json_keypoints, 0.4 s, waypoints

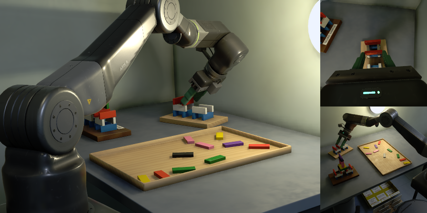R 756 372 873, -12 70 -70, 99 16 0, 51. Camera -334 -836 1194, 61 76 -20, 77 -63 -5
{"arm": {"points": [769.7, 287.3, 957.8, 720.8, 365.8, 873.4, 790.9, 377.4, 873.5]}}

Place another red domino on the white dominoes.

{"arm": {"points": [769.9, 288.3, 957.9, 713.2, 364.6, 873.1, 798.0, 378.7, 872.6]}}
